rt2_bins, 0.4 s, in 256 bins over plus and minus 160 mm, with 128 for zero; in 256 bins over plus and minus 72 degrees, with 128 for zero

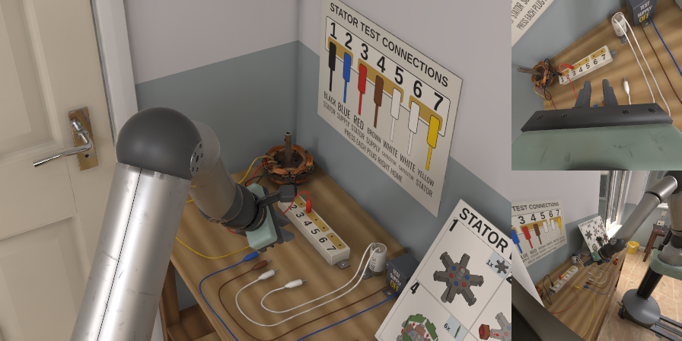R 419 -491 940, 18 -67 -72, -89 19 -40, 21. Camera -467 28 1859, 71 -37 -60, -47 -88 -2

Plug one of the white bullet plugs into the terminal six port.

0 108 156 98 112 165 133 206
